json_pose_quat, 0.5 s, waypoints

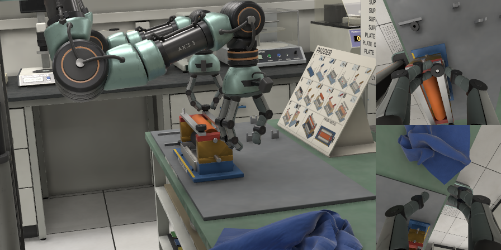R 421 -340 1016, 0 0 -100, -93 -36 0, 36, tips 0 -27 145, 12 26 147, -12 26 147. L 472 228 975, 0 0 -100, 97 -26 0, 23, tips 0 21 145, 12 -19 147, -12 -20 147. Base. Camera 84 -1488 1332, 19 96 -23, 98 -20 -5
{"right": {"position": [0.421, -0.340, 1.016], "rotation": [0.002, 0.826, -0.564, 0.001], "gripper": 0.036, "thumb": [0.000, -0.027, 0.145], "index": [0.012, 0.026, 0.147], "middle": [-0.012, 0.026, 0.147]}, "left": {"position": [0.472, 0.228, 0.975], "rotation": [0.000, 0.793, 0.609, -0.001], "gripper": 0.023, "thumb": [0.000, 0.021, 0.145], "index": [0.012, -0.019, 0.147], "middle": [-0.012, -0.020, 0.147]}, "base": [0.000, 0.000, 0.000]}

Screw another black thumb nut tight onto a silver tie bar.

{"right": {"position": [0.420, -0.339, 1.016], "gripper": 0.037, "thumb": [0.000, -0.026, 0.145]}, "left": {"position": [0.472, 0.229, 0.975], "rotation": [0.000, 0.816, 0.579, -0.001], "gripper": 0.002, "thumb": [0.000, -0.005, 0.133], "index": [0.012, 0.002, 0.139], "middle": [-0.012, 0.000, 0.139]}}
